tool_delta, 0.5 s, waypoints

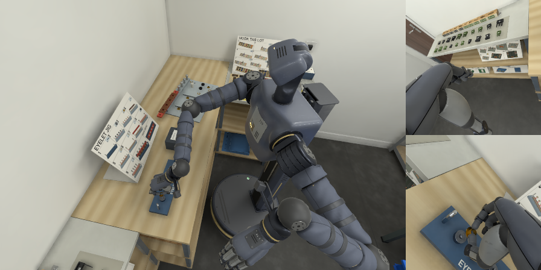R -176 916 416, 0 100 0, -100 0 -9, 3, tips 17 33 107, 18 57 108, 6 44 66, -10 42 59, -22 41 54. L 125 674 141, 0 100 0, 91 0 42, 96, tips 15 12 123, 21 -106 124, 4 -106 125, -13 -107 122, -28 -104 102. Base. Camera 990, 2 76 65, 100 -2 0

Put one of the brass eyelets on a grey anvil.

R499501528499495500497t500502499i501496498m500500501r500500500l501500501 L500500500 B500500500
